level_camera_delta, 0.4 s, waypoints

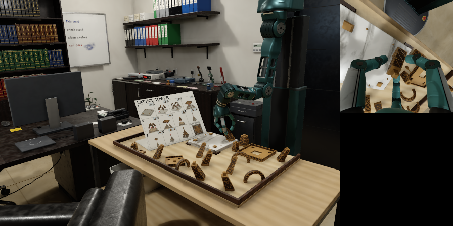R 303 501 1411, 23 97 -4, 69 -19 -70, 48, tips 0 -32 152, 28 16 152, -28 16 152. Base. Camera 594, -1 26 96, 100 4 0

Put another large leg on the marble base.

R452413484503490501501i500500500m500500500 B500500500
